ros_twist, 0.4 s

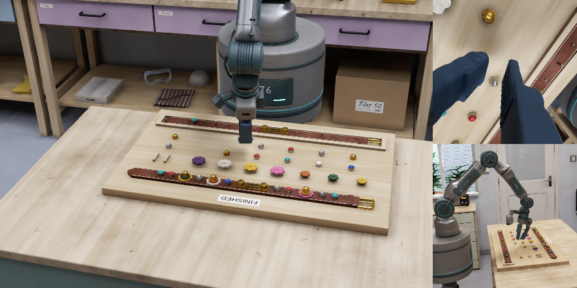R 492 -48 80, -29 -3 -96, -95 -9 29, 20. Camera 1890 63 888, -85 -11 -51, -11 99 -3

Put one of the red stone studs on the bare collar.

twist: {linear: {x: 0.060, y: 0.079, z: -0.027}, angular: {x: -0.01, y: 0.08, z: 0.26}}
gripper: {position: 0.020}
